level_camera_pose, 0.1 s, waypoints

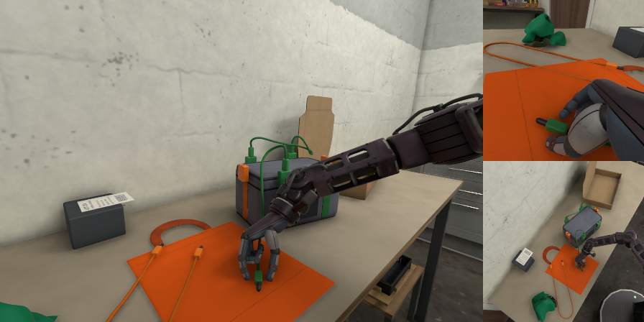R 34 301 382, -2 82 -57, -100 0 4, 16, tips 13 19 105, 13 59 105, 5 36 62, -9 33 55, -18 33 50. Base. Camera 314, 0 22 97, 100 -1 0
R508575346498582443400500504016t500500500i500500500m500500500r500500500l500500500 B500500500

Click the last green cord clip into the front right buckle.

R508575346498582443400500504008t500506500i500496500r500500499
